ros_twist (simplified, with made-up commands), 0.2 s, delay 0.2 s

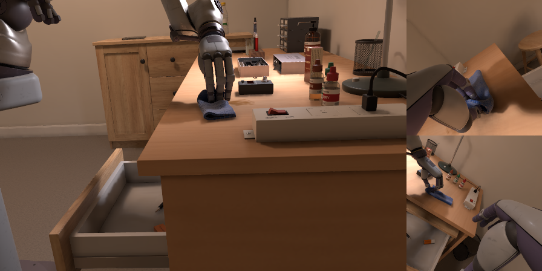R 486 177 946, 8 11 -99, 62 77 14, 106, tips 16 -12 136, 28 115 137, 6 116 138, -18 116 134. L 482 547 765, 23 -11 -97, -88 39 -25, 0, tips 18 -49 132, 24 -66 137, 6 -66 136, -13 -65 134. Camera 1140 126 942, -81 48 -32, 52 85 -5

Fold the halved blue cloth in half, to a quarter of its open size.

right_twist: {linear: {x: 0.000, y: 0.000, z: 0.000}, angular: {x: 0.00, y: 0.00, z: 0.00}}
right_gripper: {position: 0.106}
right_thumb: {thumb_x: 0.000, thumb_y: 0.000, thumb_z: 0.000}
right_index: {index_x: 0.000, index_y: 0.000, index_z: 0.000}
right_middle: {middle_x: 0.000, middle_y: 0.000, middle_z: 0.000}
right_ring: {ring_x: 0.000, ring_y: 0.000, ring_z: 0.000}
left_twist: {linear: {x: -0.001, y: 0.001, z: 0.009}, angular: {x: 0.00, y: 0.03, z: 0.00}}
left_gripper: {position: 0.000}
left_thumb: {thumb_x: 0.000, thumb_y: 0.000, thumb_z: 0.000}
left_index: {index_x: 0.000, index_y: 0.000, index_z: 0.000}
left_middle: {middle_x: 0.000, middle_y: 0.010, middle_z: -0.002}
left_ring: {ring_x: 0.000, ring_y: 0.000, ring_z: 0.000}
